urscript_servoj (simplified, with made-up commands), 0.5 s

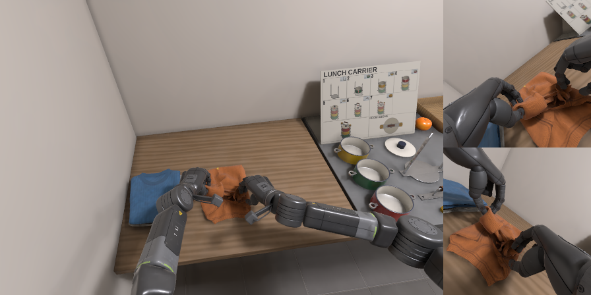R joints 81 6 -72 71 17 -61 69, 706 68 47, 38 16 -91, 92 5 39, 22, tips 15 28 125, 24 65 125, 6 65 125, -10 40 66, -22 39 59. L joints 114 30 -126 57 -30 20 149, 762 191 79, 25 -25 -93, -85 40 -34, 8, tips 16 -36 123, 23 -60 124, 6 -59 125, -10 -41 59, -21 -40 53. Torso joints 176. Base. Camera 242 279 764, 69 -20 -69, -32 -95 -4
right: servoj([1.4216, 0.1025, -1.2609, 1.2465, 0.2984, -1.0722, 1.2011])
right: rq_move(198)
right: set_thumb([0.015, 0.028, 0.125])
right: set_index([0.024, 0.065, 0.125])
right: set_middle([0.006, 0.065, 0.125])
right: set_ring([-0.010, 0.040, 0.066])
right: set_little([-0.022, 0.039, 0.059])
left: servoj([1.9899, 0.5238, -2.2064, 0.9943, -0.5151, 0.3472, 2.5977])
left: rq_move(233)
left: set_thumb([0.016, -0.036, 0.123])
left: set_index([0.023, -0.060, 0.124])
left: set_middle([0.006, -0.059, 0.125])
left: set_ring([-0.010, -0.041, 0.059])
left: set_little([-0.021, -0.040, 0.053])
set_torso([0.176])
set_base([0.000, 0.000, 0.0000])

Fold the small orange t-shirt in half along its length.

right: servoj([1.4484, 0.0977, -1.2709, 1.2153, 0.3735, -1.0750, 1.1753])
right: rq_move(197)
right: set_little([-0.021, 0.039, 0.059])
left: servoj([1.9393, 0.3894, -2.1971, 0.7101, -0.4860, 0.5738, 2.6003])
left: rq_move(232)
left: set_thumb([0.015, -0.035, 0.124])
left: set_index([0.023, -0.060, 0.125])
left: set_middle([0.006, -0.060, 0.125])
left: set_ring([-0.010, -0.040, 0.062])
left: set_little([-0.021, -0.040, 0.057])
set_base([0.000, 0.000, -0.0001])
